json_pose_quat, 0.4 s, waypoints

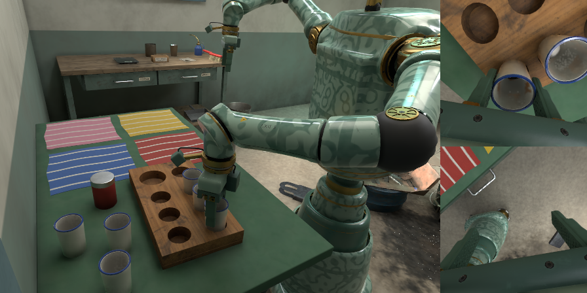R 405 -388 1062, 5 0 -100, 0 -100 0, 110. L 509 306 874, 0 -1 -100, -42 -91 1, 51. Base. Camera 581 804 1297, -13 -88 -45, -99 11 6
{"right": {"position": [0.405, -0.388, 1.062], "rotation": [0.002, -1.000, 0.000, -0.025], "gripper": 0.110}, "left": {"position": [0.509, 0.306, 0.874], "rotation": [0.003, 0.977, -0.215, -0.002], "gripper": 0.051}, "base": [0.000, 0.000, 0.000]}

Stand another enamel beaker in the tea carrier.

{"right": {"position": [0.405, -0.389, 1.062]}, "left": {"position": [0.509, 0.306, 0.863], "gripper": 0.046}}
